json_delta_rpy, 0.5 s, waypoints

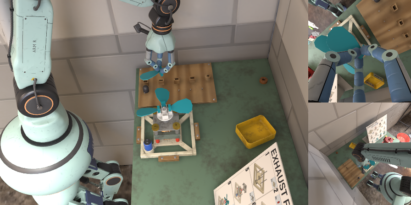R 359 41 220, -15 -2 -99, 97 17 -16, 4, tips 0 -5 145, 10 4 145, -14 6 146. Base. Camera 215 -779 1035, 8 64 -77, 96 -25 -10

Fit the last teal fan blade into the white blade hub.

{"arm": {"position": {"x": -11.6, "y": -65.0, "z": -4.1}, "rotation": {"roll": -0.6, "pitch": 0.5, "yaw": 38.1}, "grip": 0.04, "thumb": {"thumb_x": 0.0, "thumb_y": 13.0, "thumb_z": -8.0}, "index": {"index_x": -22.0, "index_y": -9.0, "index_z": -15.0}, "middle": {"middle_x": 24.0, "middle_y": -12.0, "middle_z": -16.0}}, "base": {"forward": 0.0, "left": 0.1, "turn_left": 0.0}}
